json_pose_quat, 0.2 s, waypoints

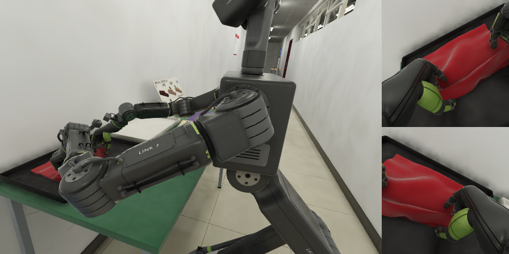R 620 -109 808, 5 25 -97, 99 -13 2, 27, tips 15 18 124, 15 76 125, 6 43 74, -10 40 66, -22 39 60. L 616 49 807, -2 -25 -97, -99 13 -1, 27, tips 15 -18 124, 15 -76 125, 7 -44 74, -10 -41 66, -22 -39 60. Base. Camera 71 618 1235, 18 -93 -33, -98 -21 6
{"right": {"position": [0.620, -0.109, 0.808], "rotation": [0.076, -0.743, -0.657, -0.104], "gripper": 0.027, "thumb": [0.015, 0.018, 0.124], "index": [0.015, 0.076, 0.125], "middle": [0.006, 0.043, 0.074], "ring": [-0.010, 0.040, 0.066], "little": [-0.022, 0.039, 0.060]}, "left": {"position": [0.616, 0.049, 0.807], "rotation": [0.092, 0.655, -0.745, 0.087], "gripper": 0.027, "thumb": [0.015, -0.018, 0.124], "index": [0.015, -0.076, 0.125], "middle": [0.007, -0.044, 0.074], "ring": [-0.010, -0.041, 0.066], "little": [-0.022, -0.039, 0.060]}, "base": [0.000, 0.000, 0.000]}

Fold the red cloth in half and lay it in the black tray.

{"right": {"position": [0.620, -0.109, 0.805], "gripper": 0.026, "little": [-0.021, 0.039, 0.060]}, "left": {"position": [0.616, 0.049, 0.803], "rotation": [0.092, 0.655, -0.745, 0.088]}}
